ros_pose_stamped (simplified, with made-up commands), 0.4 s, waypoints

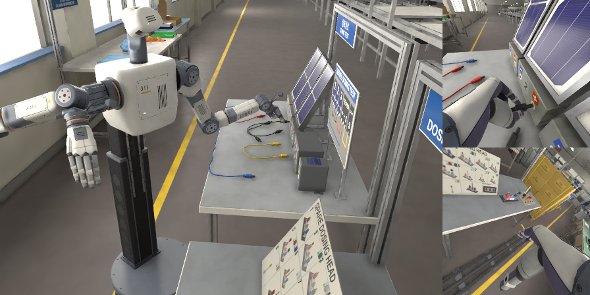R 363 -422 325, 0 0 -100, 91 -42 0, 96, tips 15 -12 123, 21 106 124, 4 106 125, -13 107 122, -28 104 102. L 218 838 58, 48 39 -79, 62 -78 -1, 4, tips 15 -32 124, 16 -57 126, 7 -45 63, -10 -43 56, -22 -42 51. Base. Camera 1236 -849 863, -59 67 -45, 75 66 0
right_pose: {position: {x: 0.3633, y: -0.4221, z: 0.3252}, orientation: {x: -0.843, y: -0.538, z: 0.000, w: 0.001}}
right_gripper: {position: 0.0960}
right_thumb: {thumb_x: 0.0150, thumb_y: -0.0120, thumb_z: 0.1231}
right_index: {index_x: 0.0211, index_y: 0.1057, index_z: 0.1242}
right_middle: {middle_x: 0.0040, middle_y: 0.1063, middle_z: 0.1253}
right_ring: {ring_x: -0.0125, ring_y: 0.1067, ring_z: 0.1216}
right_little: {little_x: -0.0281, little_y: 0.1044, little_z: 0.1022}
left_pose: {position: {x: 0.2177, y: 0.8382, z: 0.0584}, orientation: {x: -0.893, y: -0.312, z: -0.305, w: 0.110}}
left_gripper: {position: 0.0036}
left_thumb: {thumb_x: 0.0149, thumb_y: -0.0322, thumb_z: 0.1240}
left_index: {index_x: 0.0164, index_y: -0.0566, index_z: 0.1255}
left_middle: {middle_x: 0.0065, middle_y: -0.0451, middle_z: 0.0629}
left_ring: {ring_x: -0.0096, ring_y: -0.0426, ring_z: 0.0560}
left_little: {little_x: -0.0219, little_y: -0.0417, little_z: 0.0506}
base: {forward: 0.0000, left: 0.0000, turn_left: 0.000}

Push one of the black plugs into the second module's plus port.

right_pose: {position: {x: 0.3635, y: -0.4220, z: 0.3249}, orientation: {x: -0.842, y: -0.540, z: 0.003, w: 0.001}}
left_pose: {position: {x: 0.2209, y: 0.8437, z: 0.0524}, orientation: {x: -0.895, y: -0.307, z: -0.306, w: 0.108}}
left_gripper: {position: 0.0000}
left_thumb: {thumb_x: 0.0209, thumb_y: -0.0632, thumb_z: 0.1110}
left_index: {index_x: 0.0224, index_y: -0.0266, index_z: 0.1105}
left_ring: {ring_x: -0.0097, ring_y: -0.0428, ring_z: 0.0559}
left_little: {little_x: -0.0215, little_y: -0.0417, little_z: 0.0505}
base: {forward: -0.0001, left: 0.0002, turn_left: 0.000}
